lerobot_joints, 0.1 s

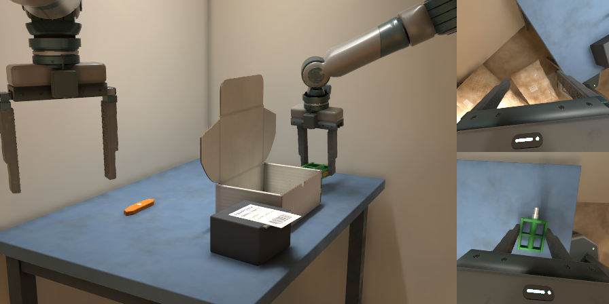R joints 76 15 -109 61 80 -67 120, 721 -147 57, 6 -14 -99, -92 -38 0, 68. L joints 8 79 -16 105 78 -85 18, 446 586 200, 0 0 -100, 0 -100 0, 128. Torso joints 884. Base. Camera -332 778 412, 83 -51 -22, -52 -85 0
{"right_j1.pos": 75.9, "right_j2.pos": 14.7, "right_j3.pos": -109.1, "right_j4.pos": 60.6, "right_j5.pos": 80.2, "right_j6.pos": -67.3, "right_j7.pos": 119.7, "right_grip.pos": 53, "left_j1.pos": 7.8, "left_j2.pos": 79.2, "left_j3.pos": -15.7, "left_j4.pos": 105.5, "left_j5.pos": 77.6, "left_j6.pos": -85.4, "left_j7.pos": 18.1, "left_grip.pos": 100, "t1.pos": 883.6, "forward.pos": 0.0, "left.pos": 0.0, "turn_left.pos": 0.0}

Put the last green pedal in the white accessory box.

{"right_j1.pos": 76.3, "right_j2.pos": 14.9, "right_j3.pos": -108.7, "right_j4.pos": 61.1, "right_j5.pos": 80.6, "right_j6.pos": -68.1, "right_j7.pos": 119.6, "right_grip.pos": 46, "left_j1.pos": 7.9, "left_j2.pos": 79.1, "left_j3.pos": -15.8, "left_j4.pos": 105.4, "left_j5.pos": 77.6, "left_j6.pos": -85.5, "left_j7.pos": 18.1, "left_grip.pos": 100, "t1.pos": 883.5, "forward.pos": 0.0, "left.pos": 0.0, "turn_left.pos": 0.0}
